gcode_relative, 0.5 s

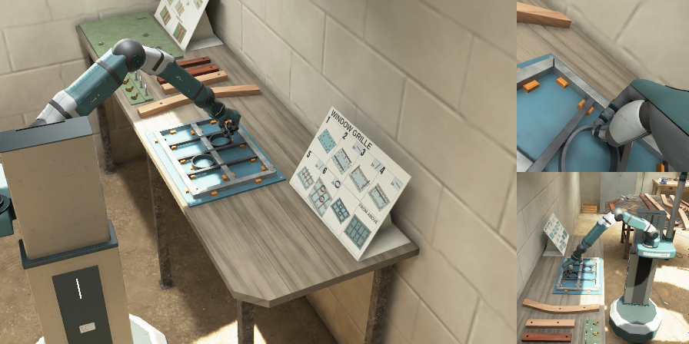R 308 -628 28, 13 5 -99, 15 -99 -3, 0, tips 14 40 124, 17 54 125, 6 44 65. Base. Camera -1696 18 1431, 75 -29 -60, -36 -93 0

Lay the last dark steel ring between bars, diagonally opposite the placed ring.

G91 G1 X0.1 Y-0.4 Z-5.6 A-1.4 B-0.6 C0.1 S0.1
M100 (thumb) -2.0 -9.7 2.8
M100 (index) -1.4 8.4 3.3
